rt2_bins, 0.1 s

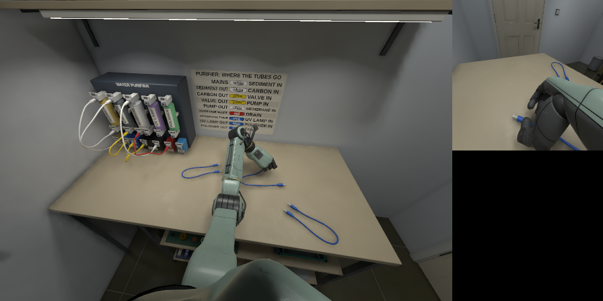R 242 -679 45, -7 -51 -86, -96 26 -7, 11, tips 22 35 129, 23 78 131, 8 53 89, -13 48 80. Base. Head -54 43. Camera 79 -68 690, 43 -59 -68, -81 -59 0

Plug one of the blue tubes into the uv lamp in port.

0 129 129 127 128 132 127 230 128 128 128 128 128 128 128 128 128 128 128 128 128 128 128 128 128
